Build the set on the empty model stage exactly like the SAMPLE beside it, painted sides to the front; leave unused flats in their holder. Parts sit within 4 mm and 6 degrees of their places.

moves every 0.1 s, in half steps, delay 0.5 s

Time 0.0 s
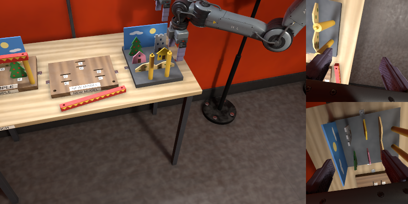C548 R524691566500600500529500404094e614644567 L538694494500600500528500404094e620641457

hold
B500499502
B499498509
B498496518
B496493526
B495490534
B495488542
B494487549
B493485556
B493483562
B493481567
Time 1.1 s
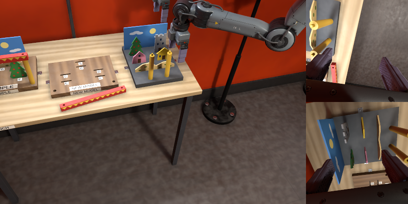C548 R521691561500600500535500406094e610644568 L539694490500600500535500406094e625641460

B492480571
B491480575
B491479577
B491478579
B491478580
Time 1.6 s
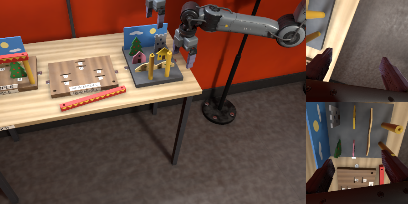C548 R513691545500600500554500416094e598644571 L546694480500600500554500416094e637641468

B491479579
B491479577
B492479576
B492480573
B492481568
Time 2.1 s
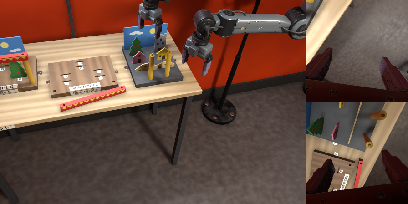C548 R508691520500600500576500435094e581644570 L559694468500600500576500435094e649641484

B492483564
B493484558
B494486552
B495488545
B495490538
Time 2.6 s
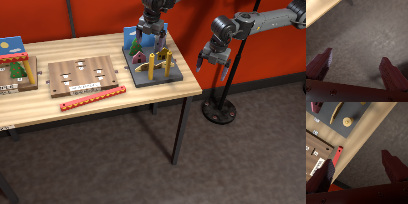C548 R510691495500600500592500461094e566644565 L574694460500600500592500460094e656641502

B496492530
B497494521
B499496512
hold
hold
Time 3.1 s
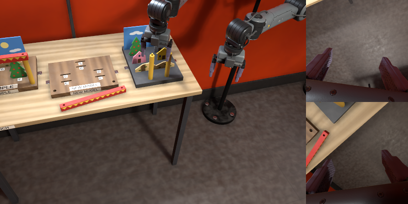C548 R516691479500600500598500480094e558644559 L586694457500600500598500480094e658641514

hold
hold
hold
R500504500 L500504500
R500516500e500516500 L500516500e500516500
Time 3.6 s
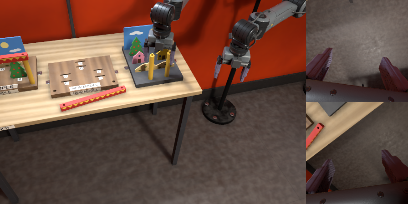C548 R518691475500600500599500486094e556644557 L589694457500600500599500485094e658641517

R500530500e500534500 L500530500e500534500
R501542502e500542500 L500542500e500542500
R500550500e500540500 L500550500e500540500
R500550500e500540500 L500550500e500540500
R500542500e500540500 L500542500e500540500
R500536500e500540500 L500536500e500540500
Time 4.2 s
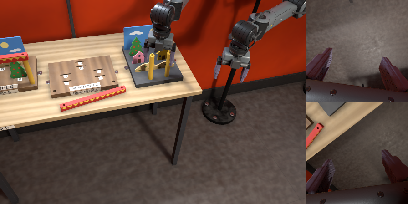C548 R518694475500600500599500486094e556647557 L590697457500600500599500485094e658644517

R500538500e500540500 L500538500e500540500
R500540500e500540500 L500540500e500540500
R500540500e500540500 L500540500e500540500
R500538500e500540500 L500538500e500540500
R500530500e499540498 L500530500e500540500
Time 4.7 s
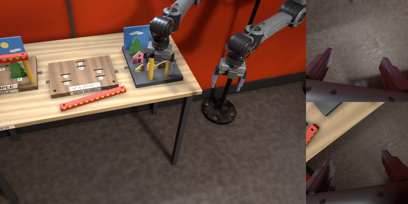C548 R518707475500600500599500486094e556659557 L590710457500600500599500485094e658655517

R500516500e499528498 L500516500e500528500
hold
hold
hold
hold
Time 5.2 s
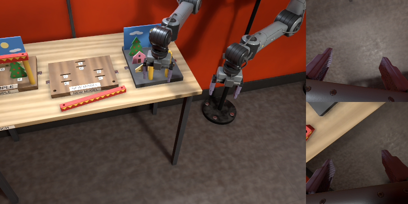C548 R519718475500600500599500486094e556670557 L590720457500600500599500485094e658667517

hold
hold
Re491500502
hold
R495498504500498500500e490500503
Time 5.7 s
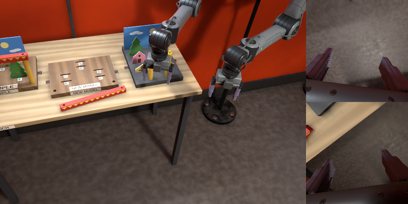C548 R518719475500600500599500486094e556671557 L590722457500600500599500485094e658668517

R486494514503492500500e495500504
R474492525506482500460e497500503
R467488533510468499460
R461486538514456501460
R463486539515448503500
R467486538517444504500
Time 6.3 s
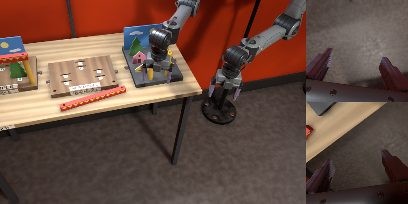C548 R517718476500600501599500488094e554671558 L590722457500600500599500485094e658668517

R470486539518442506471
R471486537516442507500
R476486536515444508500
R483486538515444511500
R490484537513442512500
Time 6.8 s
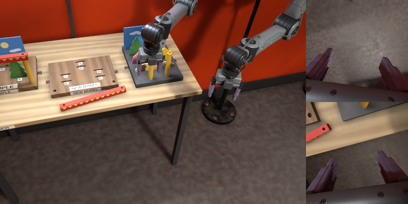C548 R507714486495599513595501531064e550671560 L590722457500600500599500485094e658668517

R495484538512442514500
R501486536509442516500
R507486533506442516500
R514486532506444516500
R519488531504444517500
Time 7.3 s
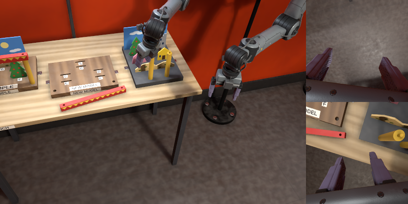C548 R502710497476595519563500577050e542668572 L590722457500600500599500485094e658668517

R520488530501444517500
R523492530500448516500e361398518
R525498529499456511500e364402476
R523504528499464508500e372410435
R516522526498476504500e393428407
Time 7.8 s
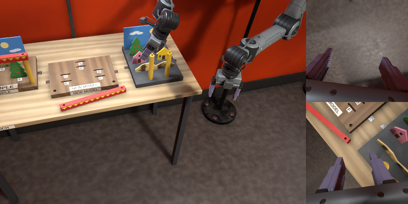C548 R505706506453588505512501599050e524654592 L590722457500600500599500485094e658668517

R505538519498488501500e426458403 L500500500
R499550511e462488414
R498556504500502500500e482510423
R499554498
R499546498
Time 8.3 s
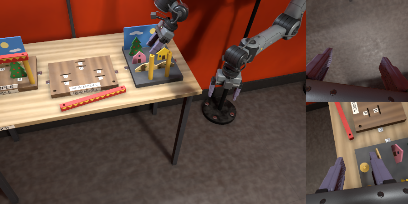C548 R511707515446582484472500596050e487628581 L589722457500600500599500485094e658668517

R498534501
R498520501
hold
hold
hold
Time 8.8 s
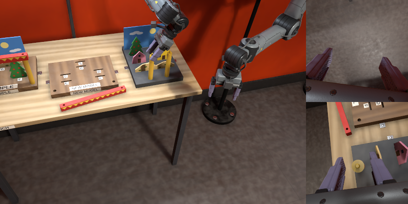C548 R511720516445582483471500596050e481628559 L590722457500600500599500485094e658668517

R500500500500500500460
R500500500500500500460
R500500500500500500460
R500500500500500500460
R500500500500500500470
hold
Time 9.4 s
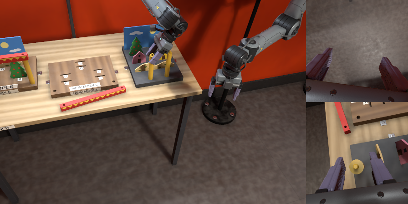C548 R511723516445582484471500596050e480628555 L590722457500600500599500485094e658668517

R500496500
R502480499
R499462498
R489454499
R468454490
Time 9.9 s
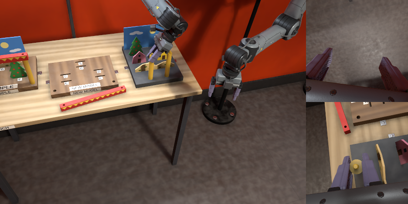C548 R511723516445582484471500596023e480628555 L590722457500600500599500485094e658668517

R438460482
R414466476
R403472472
R399482473
R397488474
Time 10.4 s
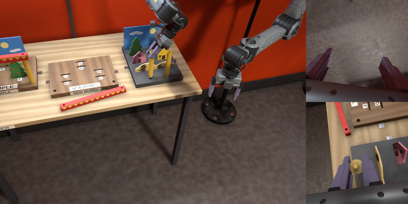C548 R509715516446582484472500596023e480624569 L590722457500600500599500485094e658668517

R397490474
R397494474
R397498474
R397500474
R399502473
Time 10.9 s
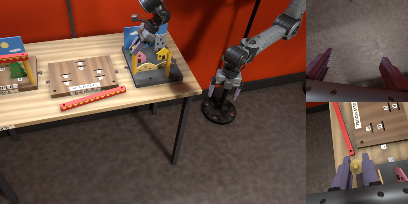C548 R484708509445582484471500596023e471599561 L589722457500600500599500485094e658668517

R399506473
R397508474
R398508476
R399508473
R399510473
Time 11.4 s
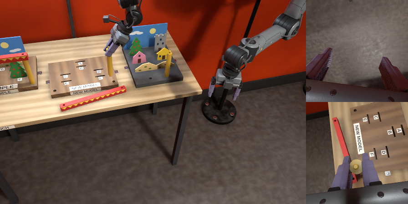C548 R455707502445582484471500596023e469585554 L590722457500600500599500485094e658668517

R398512476
R397512474500500503500
R400514475
R411518475
R428520480
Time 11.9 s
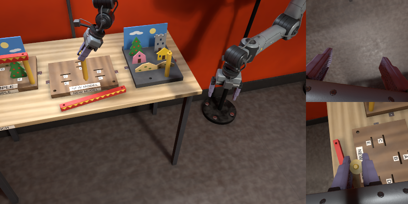C548 R426709495446582484471500596023e470598559 L590722457500600500599500485094e658668517

R454522486
R477520491
R490512498
R496502498500500500500
R500500500
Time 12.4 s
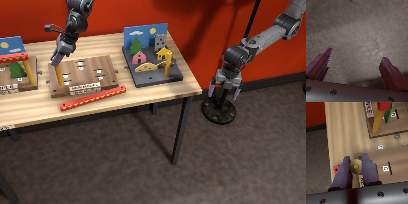C548 R399713488445582484472500596023e476620552 L589722457500600500599500485094e658668517

hold
hold
R503502497
R504506499
R504508499
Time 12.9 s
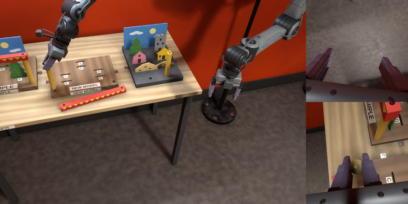C548 R394717487445582484471500596023e478624548 L590722457500600500599500485094e658668517

R502508499
R500506500
R500506500
R498506501
R499508498
